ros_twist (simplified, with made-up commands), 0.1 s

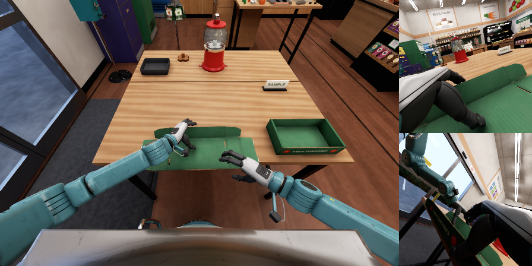R 326 -106 927, 36 60 -71, 49 53 69, 74, tips 15 3 124, 21 92 125, 4 92 125. L 491 27 891, 26 -51 -82, -95 0 -31, 95, tips 19 4 124, 22 -106 124, 4 -106 125. Base. Head 0 54. Camera 118 0 1423, 59 0 -81, 0 -100 0

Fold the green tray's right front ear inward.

right_twist: {linear: {x: 0.032, y: -0.117, z: -0.011}, angular: {x: -0.31, y: -0.31, z: 0.47}}
right_gripper: {position: 0.080}
right_thumb: {thumb_x: 0.000, thumb_y: 0.000, thumb_z: 0.000}
right_index: {index_x: 0.000, index_y: 0.000, index_z: 0.000}
right_middle: {middle_x: 0.000, middle_y: 0.000, middle_z: 0.000}
left_twist: {linear: {x: 0.000, y: 0.000, z: 0.000}, angular: {x: 0.00, y: 0.00, z: 0.00}}
left_gripper: {position: 0.096}
left_thumb: {thumb_x: 0.000, thumb_y: 0.000, thumb_z: 0.000}
left_index: {index_x: 0.000, index_y: 0.000, index_z: 0.000}
left_middle: {middle_x: 0.000, middle_y: 0.000, middle_z: 0.000}
cmd_vel: {linear: {x: 0.000, y: 0.000}, angular: {z: 0.00}}
head: {pan: 0.00, tilt: 0.00}
